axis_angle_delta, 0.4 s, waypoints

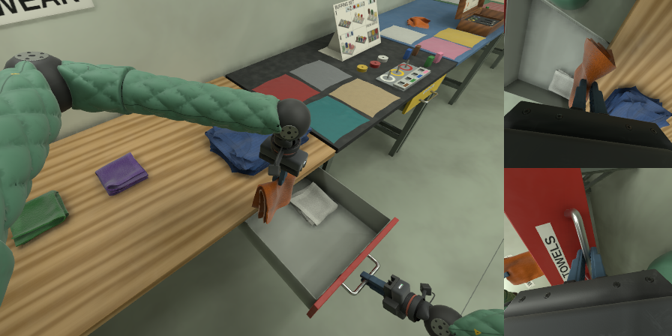R 390 -357 686, 68 57 -47, -36 -30 -88, 12. L 569 -77 957, 3 3 -100, 56 83 5, 8. Base. Head 0 48. Camera 138 -4 1490, 66 0 -75, 0 -100 0

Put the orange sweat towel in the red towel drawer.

right position: 0.0 -0.1 -0.1; rotation: 0.27 0.72 -0.64 0.4; gripper: 0.0
left position: 1.2 -0.4 -14.4; rotation: 0.55 -0.48 -0.68 23.4; gripper: 0.4
